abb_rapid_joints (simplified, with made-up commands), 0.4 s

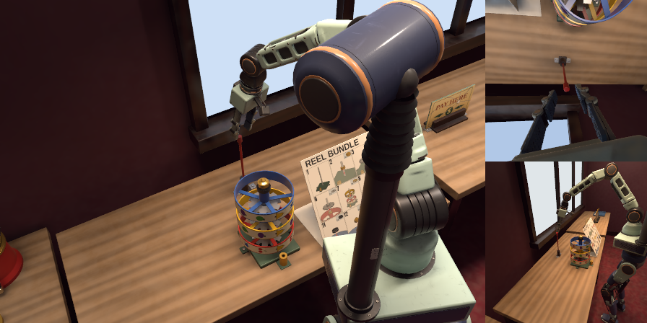R joints -7 33 31 94 -21 42 7, 544 305 287, 23 18 -96, -61 79 0, 46. Torso joints 428. Base. Camera -551 376 1166, 73 -4 -68, -13 -99 -7
MoveAbsJ [-6.8,32.6,31.0,94.2,-21.3,41.6,7.4], v10, fine, tool0;
g_MoveTo 45.8;
Set_torso [427.8];
Set_base [0.0,0.0,0.0];

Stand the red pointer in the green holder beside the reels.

MoveAbsJ [-9.1,35.7,28.8,93.7,-23.4,38.9,9.2], v80, fine, tool0;
g_MoveTo 38.9;
Set_base [0.0,-0.1,0.0];
